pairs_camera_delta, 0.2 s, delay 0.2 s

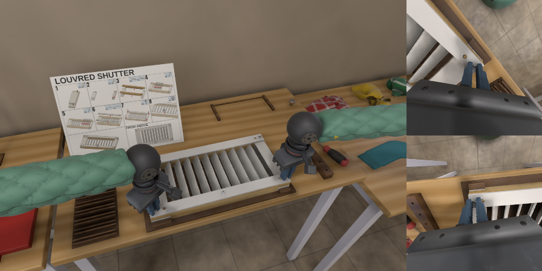R 269 128 836, 0 71 70, -91 28 -29, 10. L -144 212 747, -1 72 70, -61 55 -57, 10. Base. Camera 736, 1 -72 -70

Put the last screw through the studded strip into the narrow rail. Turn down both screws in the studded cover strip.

R: position x=+0 y=+2 z=+0 rotation rx=-0.3 ry=+37.0 rz=+36.2 grip=-9 | L: position x=+0 y=+1 z=+1 rotation rx=-0.3 ry=+36.6 rz=+35.7 grip=-10 | base forward=+0 left=+0 turn_left=+0.0
